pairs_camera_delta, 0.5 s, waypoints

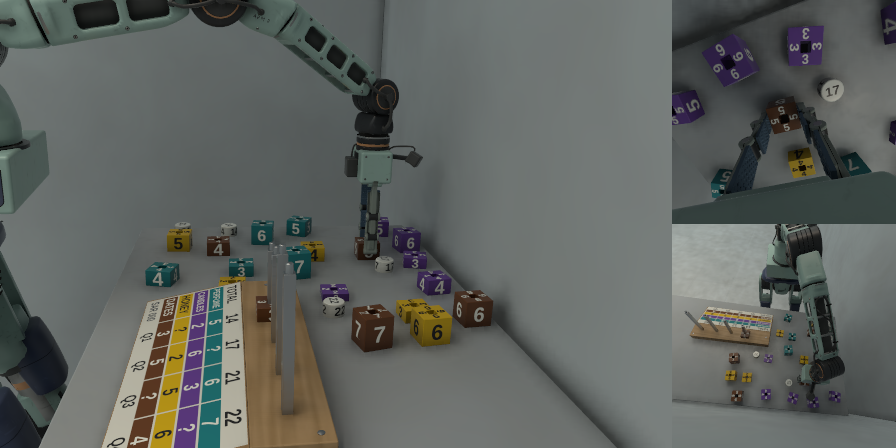R 64 30 1223, -3 96 28, 14 28 -95, 43. Base. Camera 1197, 4 -96 -27

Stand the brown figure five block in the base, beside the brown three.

position x=-6 y=-62 z=-45 rotation rx=-0.1 ry=+0.0 rz=+0.0 grip=-11 | base forward=+0 left=+0 turn_left=+0.0
